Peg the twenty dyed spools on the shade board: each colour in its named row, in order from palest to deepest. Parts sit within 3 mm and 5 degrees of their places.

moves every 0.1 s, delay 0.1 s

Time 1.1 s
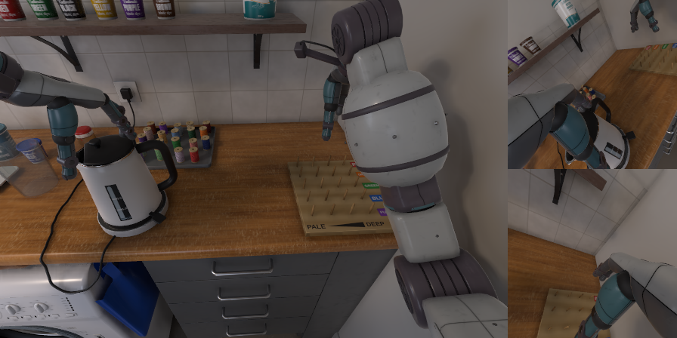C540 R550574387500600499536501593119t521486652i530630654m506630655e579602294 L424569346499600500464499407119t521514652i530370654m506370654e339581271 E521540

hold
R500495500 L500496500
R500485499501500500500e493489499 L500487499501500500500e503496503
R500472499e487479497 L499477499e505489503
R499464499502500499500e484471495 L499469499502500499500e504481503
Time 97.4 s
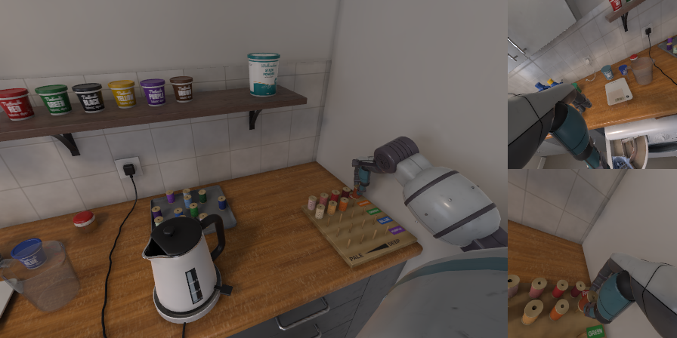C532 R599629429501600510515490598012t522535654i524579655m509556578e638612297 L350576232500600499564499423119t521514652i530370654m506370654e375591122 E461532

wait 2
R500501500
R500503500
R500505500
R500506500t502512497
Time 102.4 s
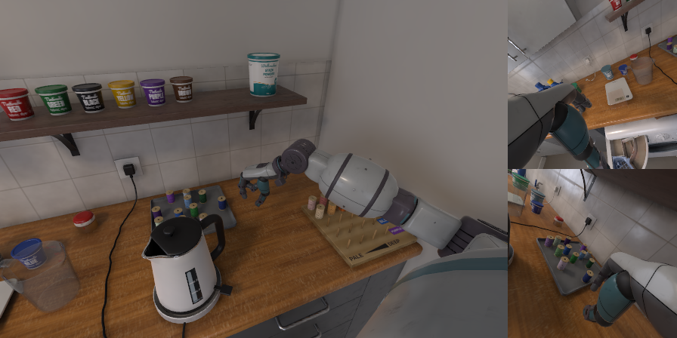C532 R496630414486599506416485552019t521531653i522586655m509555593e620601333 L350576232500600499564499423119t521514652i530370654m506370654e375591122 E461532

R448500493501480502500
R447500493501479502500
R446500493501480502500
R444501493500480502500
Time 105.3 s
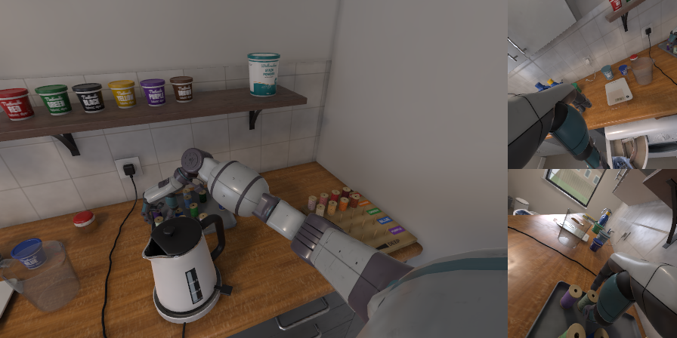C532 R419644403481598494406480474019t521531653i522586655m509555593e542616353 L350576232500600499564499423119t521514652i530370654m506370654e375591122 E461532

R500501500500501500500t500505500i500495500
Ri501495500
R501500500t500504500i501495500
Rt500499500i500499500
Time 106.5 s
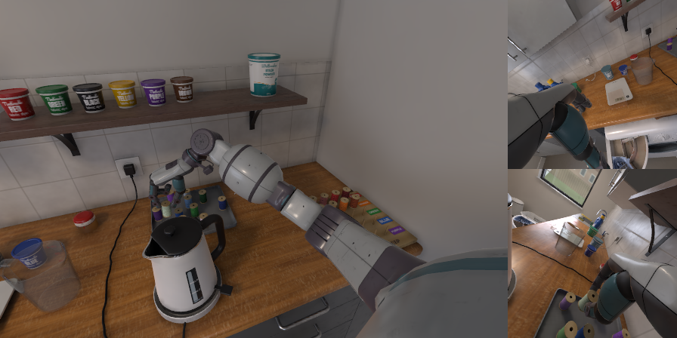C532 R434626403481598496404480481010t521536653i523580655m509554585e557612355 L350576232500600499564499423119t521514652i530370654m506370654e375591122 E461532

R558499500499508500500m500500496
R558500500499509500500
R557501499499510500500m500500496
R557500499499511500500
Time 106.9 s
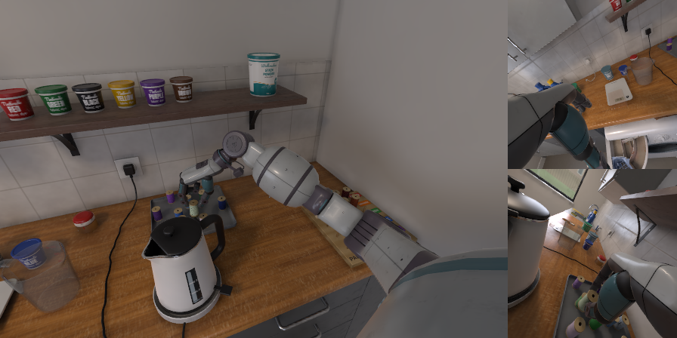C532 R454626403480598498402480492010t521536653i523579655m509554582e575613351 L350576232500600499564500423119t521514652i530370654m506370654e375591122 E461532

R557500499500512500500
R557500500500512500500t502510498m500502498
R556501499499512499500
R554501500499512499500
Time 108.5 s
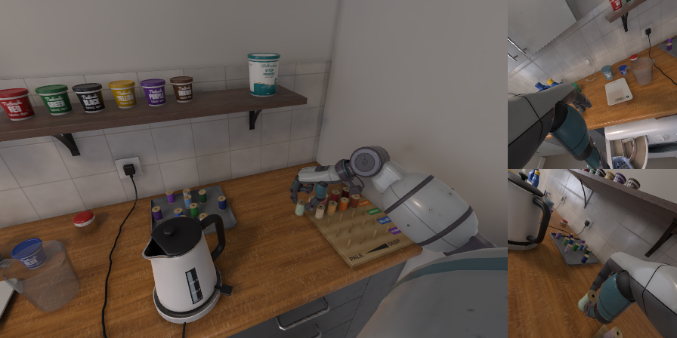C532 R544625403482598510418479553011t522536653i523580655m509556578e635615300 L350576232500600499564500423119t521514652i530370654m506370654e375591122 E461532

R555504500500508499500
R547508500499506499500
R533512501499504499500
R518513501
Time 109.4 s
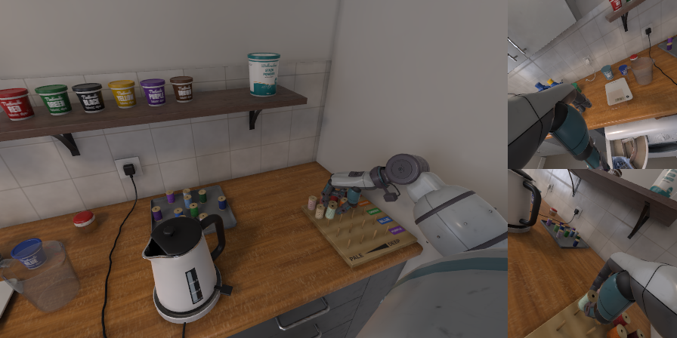C532 R567629403484598512424480561011t522536653i523580655m509556578e637619285 L350576232500600499564499423119t521514652i530370654m506370654e375591122 E461532

R496501505495500493500
R497501504
R498503501498500498500
R500505500
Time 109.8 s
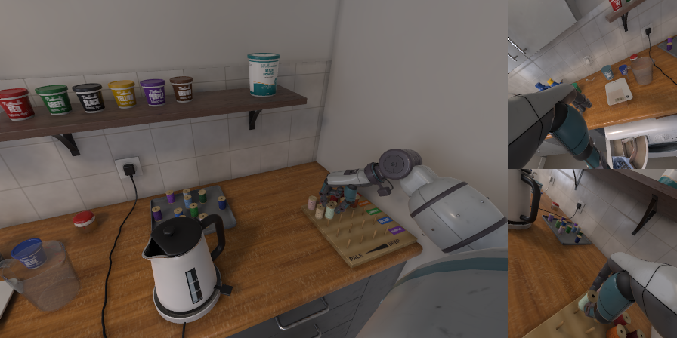C532 R566630404490599507423488562011t522536653i523580655m509556578e639615289 L350576232500600499564499423119t521514652i530370654m506370654e375591121 E461532

R500505499
hold
R500503500
hold
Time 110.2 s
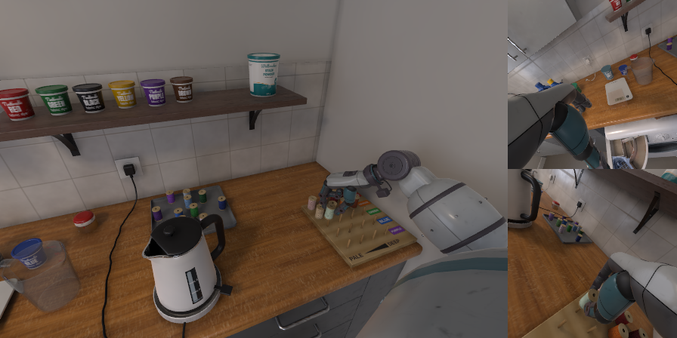C532 R566631404490599507422488562011t522537653i523580655m509556578e639615290 L350576232500600499564499423119t521514652i530370654m506370654e375591122 E461532

hold
hold
R500498500
R500495500
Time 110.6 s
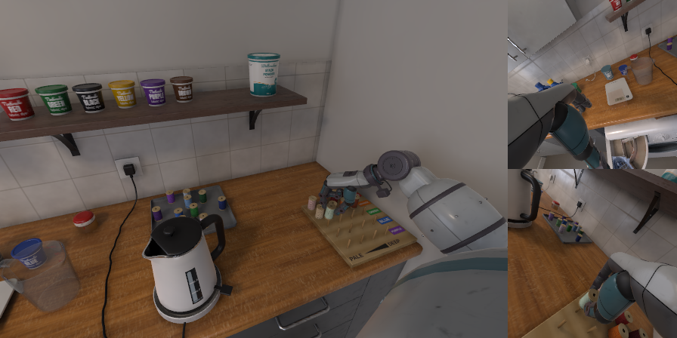C532 R566631404490599507422488562011t522537653i523580655m509556578e639615290 L350576232500600499564499423119t521514652i530370654m506370654e375591122 E461532

R500495501
hold
hold
hold
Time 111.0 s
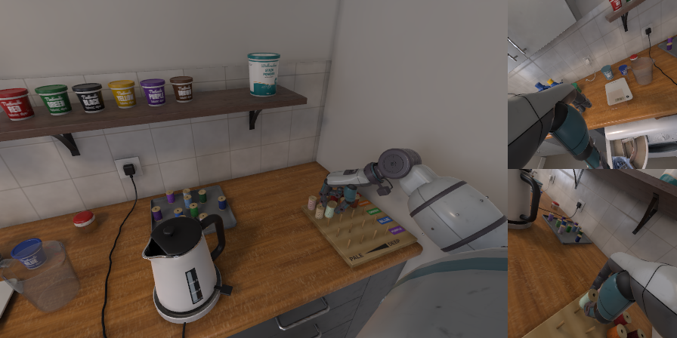C532 R566630404490599507422488562011t522537653i523580655m509556578e639615290 L350576232500600499564499423119t521514652i530370654m506370654e375591122 E461532

R500500498499500499500
R501500497498500497500
R500501498
R500502499
R500504500
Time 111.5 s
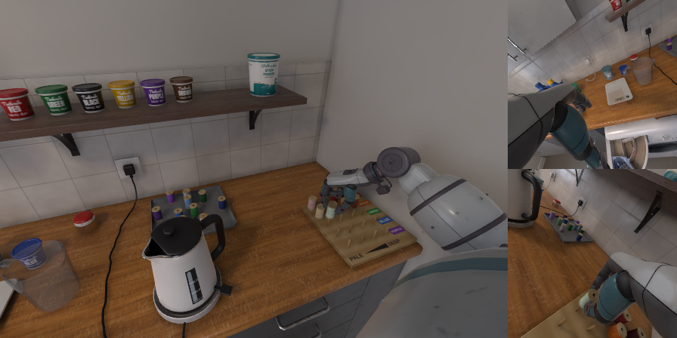C532 R567630403493600505422491562011t522537653i523580655m509556578e640613291 L350576232500600499564499423119t521514652i530370654m506370654e375591122 E461532

R500505500
R500504500
R500502500
hold
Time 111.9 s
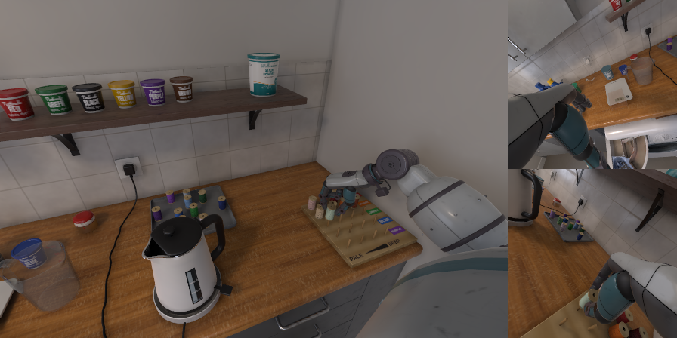C532 R567632403493600505422491562011t522537653i523580655m509556578e639614290 L350576232500600499564499423119t521514652i530370654m506370654e375591122 E461532

hold
R500511500t501505499i501495499
R500521500t499500500i500499500
R500525500t500499500i500501500
R500519501
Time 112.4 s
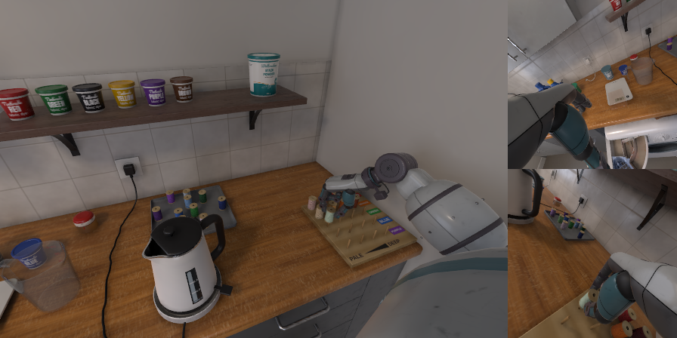C532 R567636403493600505422492562012t522536653i523580655m509556578e639615289 L350576232500600499564499423119t521514652i530370654m506370654e375591122 E461532

R500512501t500499500i500501500
Ri500501500
Rt500496500i499504500
hold
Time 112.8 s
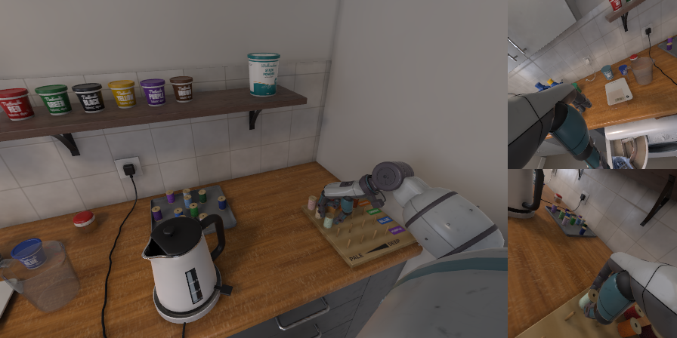C532 R567641403493600505422492562014t522534653i523582655m509556578e638617288 L350576232500600499564499423119t521514652i530370654m506370654e375591122 E461532

Rm500499502
R500498500t500499500m500498508
R499486500m500498509
R497472500m500498509
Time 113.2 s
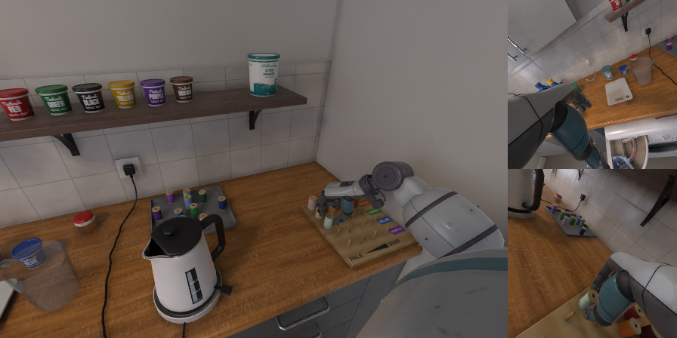C532 R567641403493600505422491562019t521531653i522585655m509554583e638616288 L350576232500600499564499423119t521514652i530370654m506370654e375591122 E461532

R485469500500499500500m500500506
R470476500500498499500m500501505
R455488501500496499500m500500503
R447496501500494499500m499500502
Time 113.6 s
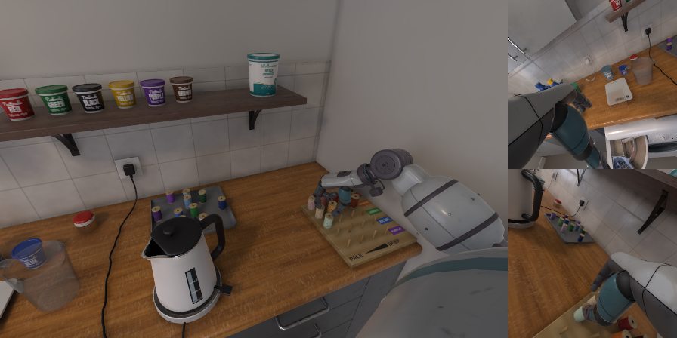C532 R561631403493600505421492561019t521531653i522586655m509554590e639613294 L350576232500600499564499423119t521514652i530370654m506370654e375591122 E461532

R443501501499493500500
R442501501499492500500m500501501
R442501501500492500500
R442502500500491500500
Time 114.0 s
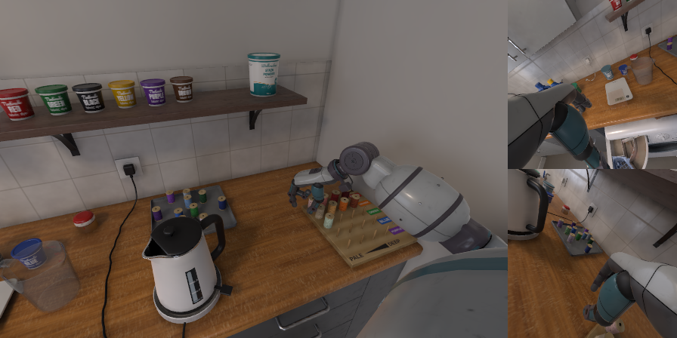C532 R539630403495600503416494554019t521531653i522586655m508554592e636607308 L350576232500600499564499423119t521514652i530370654m506370654e375591121 E461532

R443502500500491500500
R443501501500490500500e481478542
R447501501500491500500e478482539
R452501501499492500500e472496532
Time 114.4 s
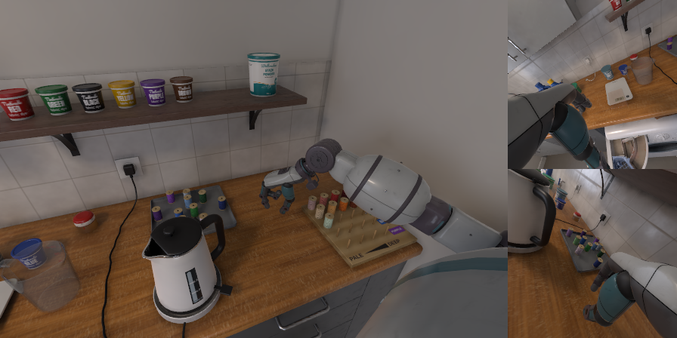C532 R516631404496600502410496543019t521531653i522586655m509555593e629599325 L350576232500600499564499423119t521514652i530370654m506370654e375590122 E461532

R454502501499492501500e459525523
R449501501500491501500e449537520
R445503500500490500500e445533522
R442499502500490499500e444521525
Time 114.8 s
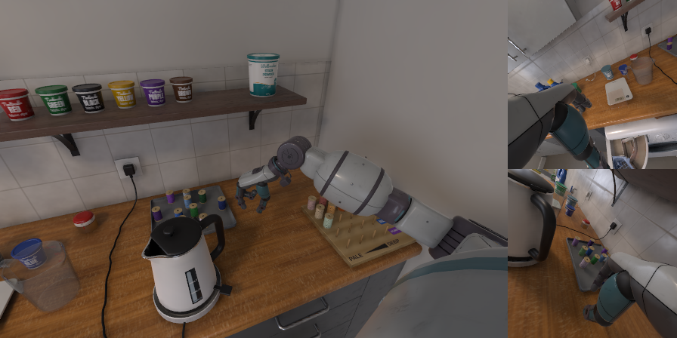C532 R496632404497600501405497532019t521531653i522586655m509555593e613605336 L350577232500600499564499423119t521514652i530370654m506370654e375591122 E461532

R442501501500490499500
R442501501500491499500
R442501500500492500500
R442501500500492500500
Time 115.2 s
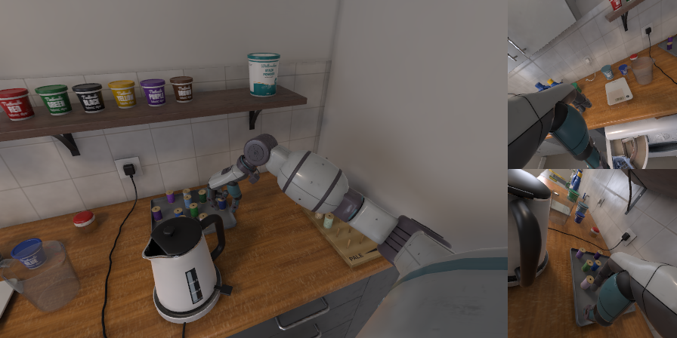C532 R470632405499600500401499517019t521531653i522586655m509555593e585613348 L350576232500600499564499423119t521514652i530370654m506370654e375591122 E461532

R443502501500493500500
R444503501500494499500
R448505501500495500500
R460510500501496500500
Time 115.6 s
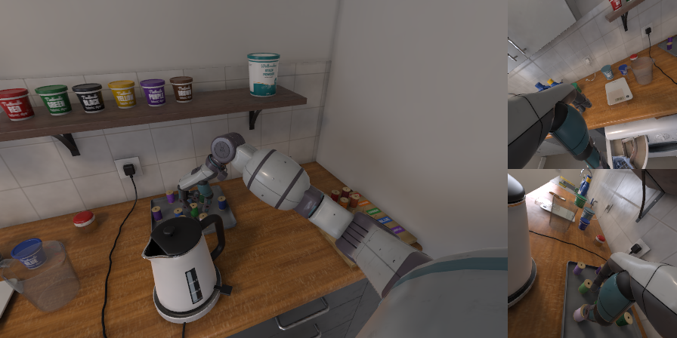C532 R447633405500600499400500507019t521531653i522586655m509555593e562614353 L350576232500600499564499423119t521514652i530370654m506370654e375591122 E461532

R475512500
R489509500
hold
hold
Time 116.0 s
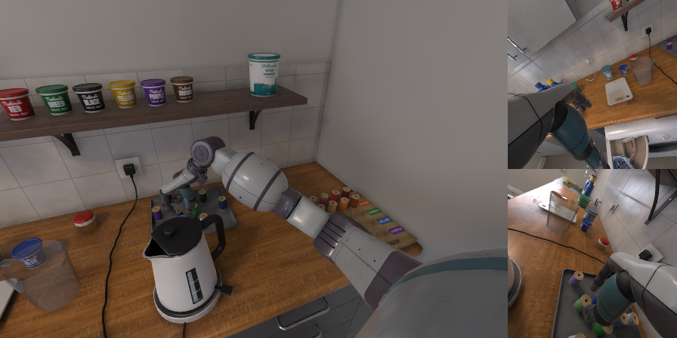C532 R438637405500600499400501505019t521531653i522586655m509555593e556615353 L350576232500600499564499423119t521514652i530370654m506370654e375591122 E461532

hold
R500502500
R500507500
R500514500
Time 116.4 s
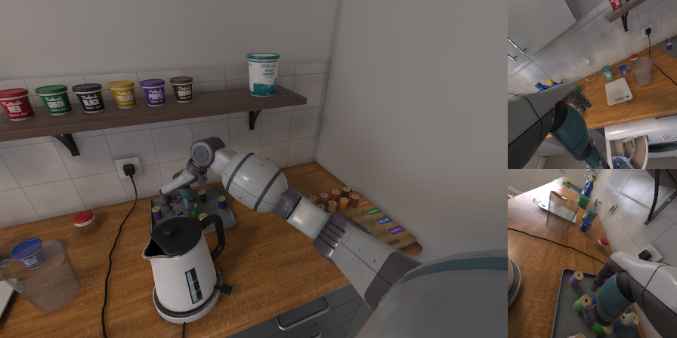C532 R438637405500600500400500505019t521531653i522586655m509555593e556616353 L350576232500600499564499423119t521514652i530370654m506370654e375591122 E461532

R500517500
R500516500
R500509500
hold
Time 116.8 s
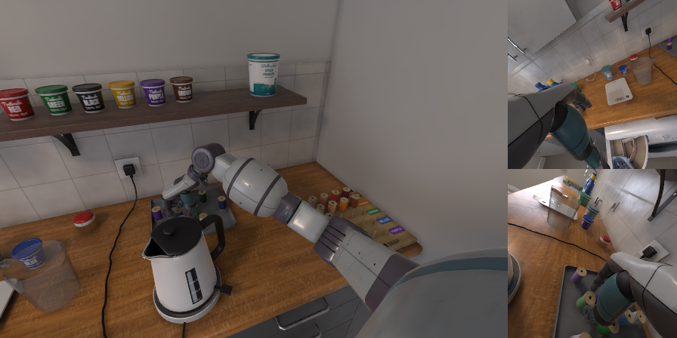C532 R438643405500600499400500505019t521531653i522586655m509555593e556618351 L350576232500600499564499423119t521514652i530370654m506370654e375591122 E461532

hold
R501500499t500502500i501496500
R501500498t500505500i501493500
Rt500505500
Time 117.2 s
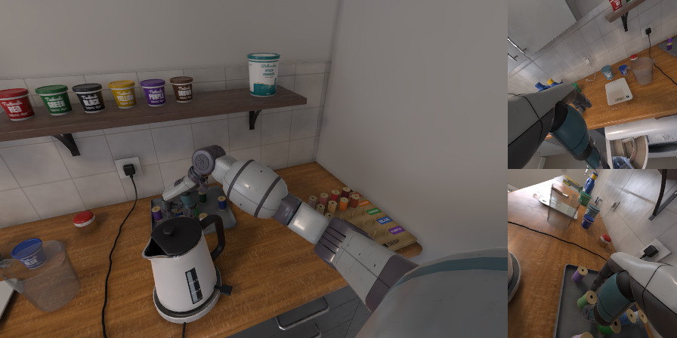C532 R438644405500600500400500505018t521531653i522585655m509555593e557618351 L350576232500600499564499423119t521514652i530370654m506370654e375591122 E461532

Rt500505500i501493500
Rt500501499i500497499
R500497500t501505499i501493498m500500498
R501482500t501509498i501490497m500499496
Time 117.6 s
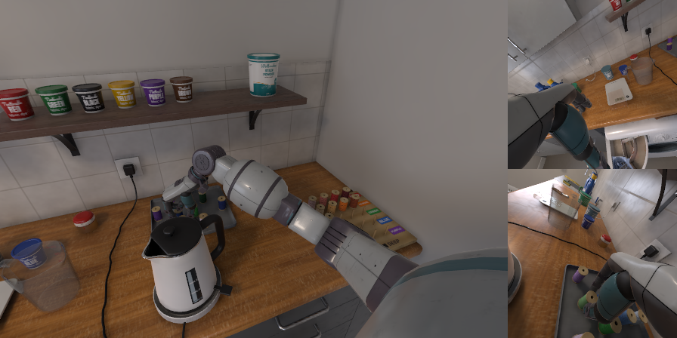C532 R438643404500600500400500505013t521534653i523579655m509555593e557618351 L350576232500600499564499423119t521514652i530370654m506370654e375591122 E461532

R504465500500501500500t501511497i502490497
R517459501500502500500t501512497i502489497m500500496
R533468500499503500500m500500496
R548481502499504500500m500500496
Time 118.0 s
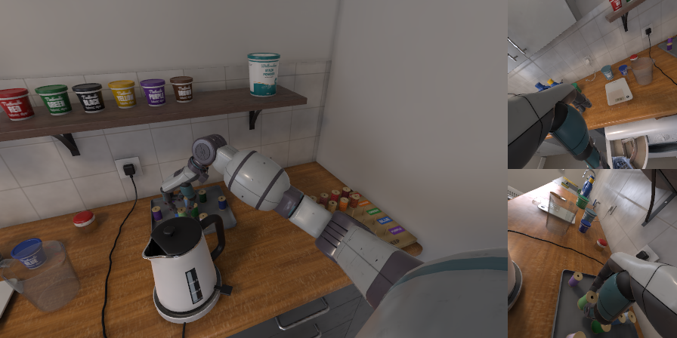C532 R442631405500600500400500507011t521535653i524578655m509554588e562613354 L350576232500600499564499423119t521514652i530370654m506370654e375591122 E461532

R556491502499506500500m500500496
R559497502500507500500
R559498502500508500500m500500496
R559498502499509499500
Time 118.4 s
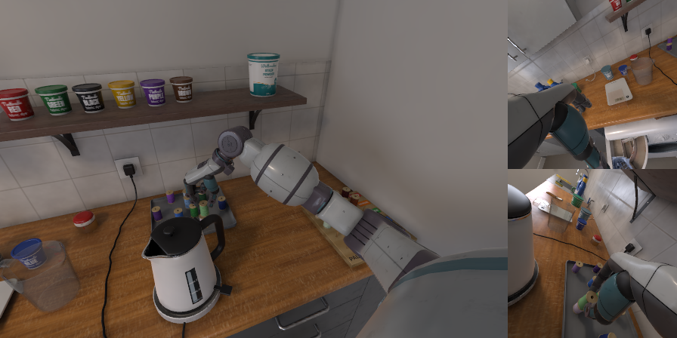C532 R461627405499600500401499514011t521535653i524578655m509554584e578612351 L350576232500600499564499423119t521514652i530370654m506370654e375591122 E461532

R559498502499509499500m500500496
R559499501499509500500e554485480
R559498502499510500500e553483478
R558498502499510499500t502511498m500502499e551480477
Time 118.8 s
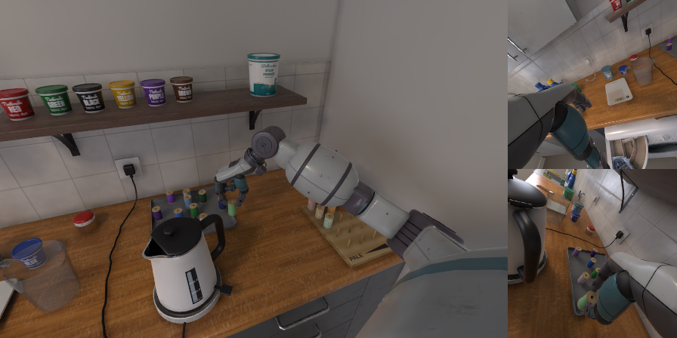C532 R488626406499600500404499528011t521535653i524578655m509554580e607605341 L350576232500600499564500423119t521514652i530370654m506370654e375591122 E461532

R556498502500510499500e543488474
R556499501500510499500e534503468
R558500501499511499500e530508466
R559498502499511499500e529505466
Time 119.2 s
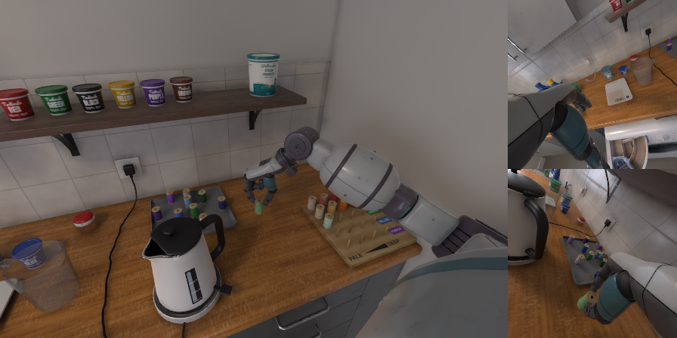C532 R508625407499600500408499540012t521535653i524578655m509556579e619603333 L350576232500600499564500423119t521514652i530370654m506370654e375591122 E461532

R559499502500511499500
R559498502500511499500
R559499502500510499500
R559498503499510499500
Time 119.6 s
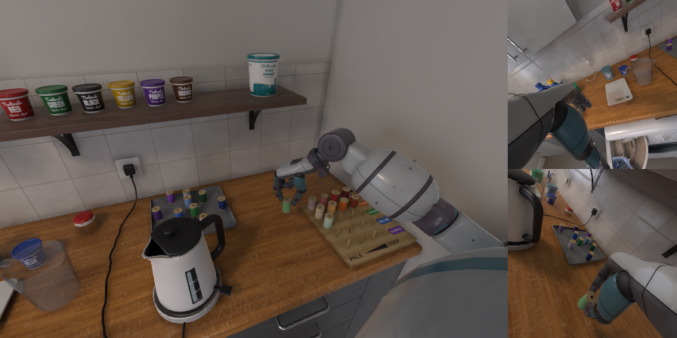C532 R535624407499600500417499555012t521535653i524578655m509556579e631607315 L350576232500600499564500423119t521514652i530370654m506370654e375591122 E461532

R559499503499509499500
R559499503500508499500
R559500502500508498500
R556501501499507498500
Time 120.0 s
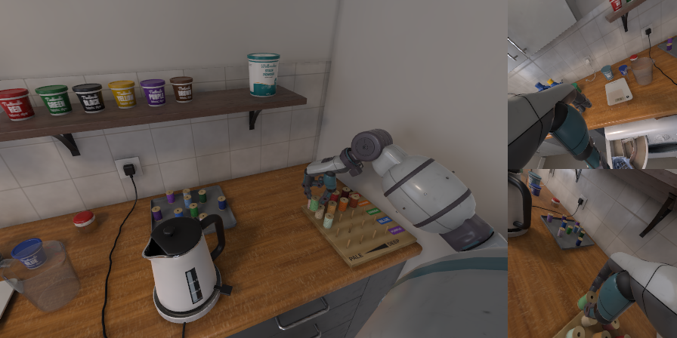C532 R556624408498600500423499564012t521535653i524578655m509556579e635611305 L350576232500600499564500423119t521514652i530370654m506370654e375591122 E461532

R552505501499506499500
R538513501
R522517501500502499500
R508514501
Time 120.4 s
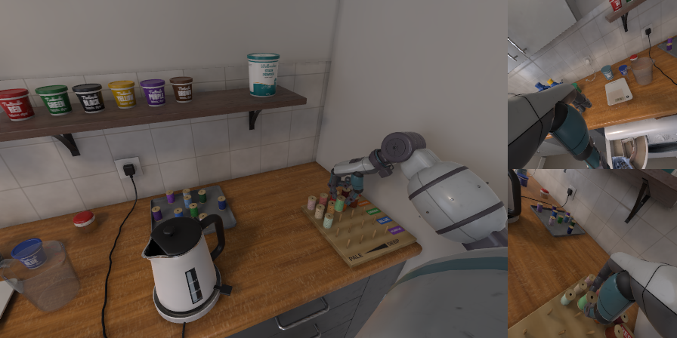C532 R576625409498600500428499570012t521535653i524578655m509556579e637614297 L350576232500600499564500423119t521514652i530370654m506370654e375591122 E461532

hold
hold
hold
hold
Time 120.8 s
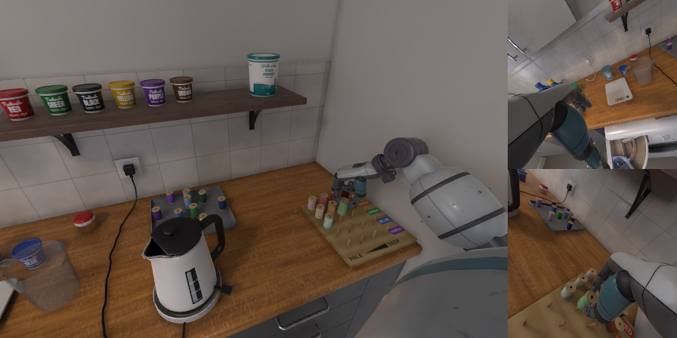C532 R578629409499600500429500570012t521535653i524578655m509556579e637615295 L350576232500600499564499423119t521514652i530370654m506370654e375591122 E461532

R500502501
R500503502
R500505501
R500506500
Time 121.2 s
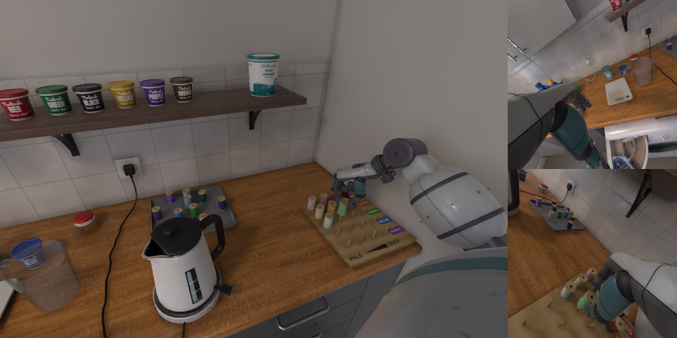C532 R578629409500600500429500570012t521535653i524578655m509556579e636615295 L350576232500600499564499423119t521514652i530370654m506370654e375591122 E461532

R500505500
hold
Rt503511497i501490497
hold
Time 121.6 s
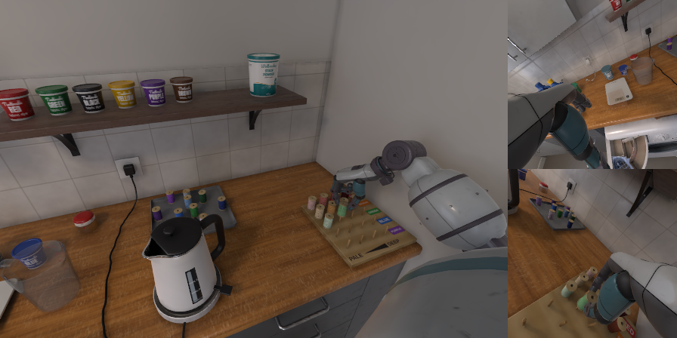C532 R578631409500600500429500570012t522535653i524578655m509556579e636616295 L350576232500600499564499423119t521514652i530370654m506370654e375591122 E461532

hold
R500511500t501506499i501495499
R500521500t499500500i501500500
R500526500t499499500
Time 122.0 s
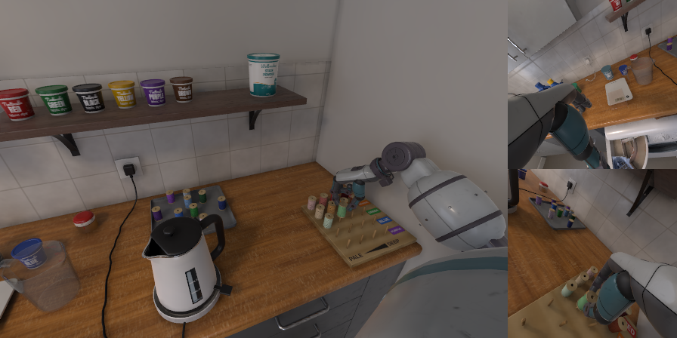C532 R578634409500600500429500570012t523535653i524578655m509556579e636616295 L350576232500600499564499423119t521514652i530370654m506370654e375591122 E461532

R500520500t499499500i500501500
R500512500
Rt499499500i499502500
Rt500496500i499504500
